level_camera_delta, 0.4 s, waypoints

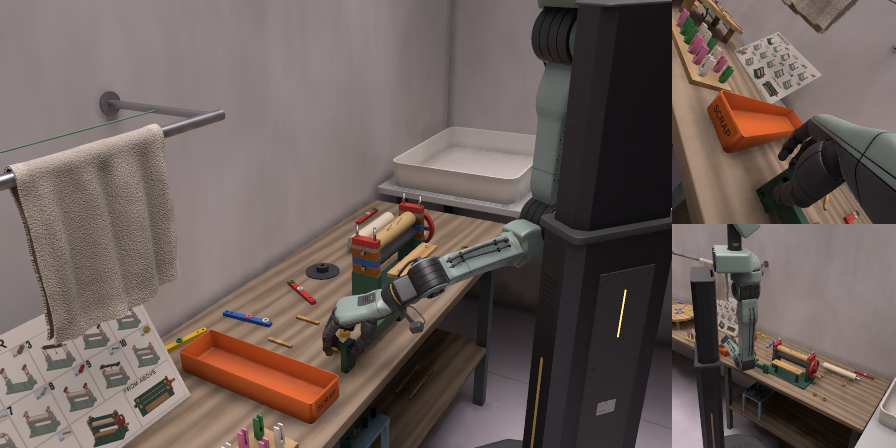R -8 805 1183, -26 95 16, -96 -27 2, 25, tips 11 31 151, 27 88 150, 5 63 147, -14 49 78. Base. Camera 866, -1 39 92, 100 3 0

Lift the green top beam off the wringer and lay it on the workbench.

R482517480502499501485t500520496i500499501m501490496r500500500 B500500500
